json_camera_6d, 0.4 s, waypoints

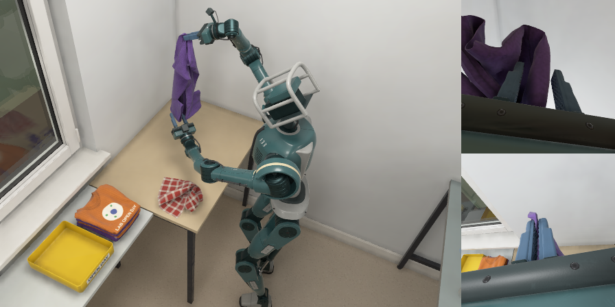R -189 -506 1830, -92 7 38, 25 -64 73, 5. L -272 -197 2113, -40 -89 21, -87 30 -39, 41. Base. Camera 1649, 7 -71 -70
{"right": {"position": [-0.189, -0.506, 1.830], "rotation": [-0.289, -0.768, -0.572, 0.249, -0.637, 0.729], "gripper": 0.005}, "left": {"position": [-0.272, -0.197, 2.113], "rotation": [-0.285, 0.343, 0.895, -0.869, 0.301, -0.392], "gripper": 0.041}, "base": [0.000, 0.000, 0.000]}

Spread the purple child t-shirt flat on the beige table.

{"right": {"position": [-0.188, -0.506, 1.830], "rotation": [-0.287, -0.770, -0.569, 0.256, -0.634, 0.729], "gripper": 0.006}, "left": {"position": [-0.275, -0.205, 2.113], "rotation": [-0.282, 0.348, 0.894, -0.868, 0.305, -0.392], "gripper": 0.021}, "base": [0.000, 0.000, 0.000]}
